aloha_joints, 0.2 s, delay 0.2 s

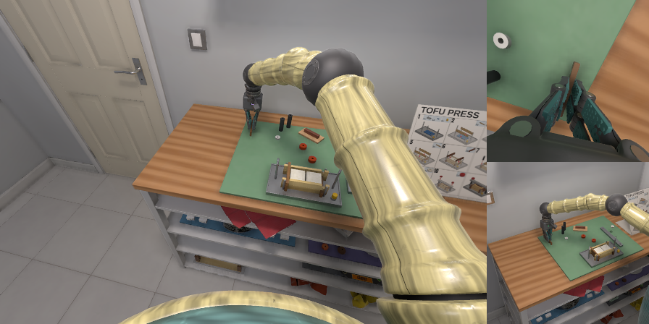R joints 106 -6 23 44 -22 -66 27, 997 4 49, 0 0 -100, 9 100 0, 8. Torso joints 648. Base. Camera 132 4 640, 71 3 -70, 5 -100 0
[1.856, -0.102, 0.405, 0.762, -0.391, -1.145, 0.471, 0.07, 0.648, 0.000, 0.000, 0.000]

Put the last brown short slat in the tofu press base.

[2.006, -0.039, 0.393, 1.022, -0.389, -1.046, 0.500, 0.00, 0.648, 0.000, 0.000, 0.000]
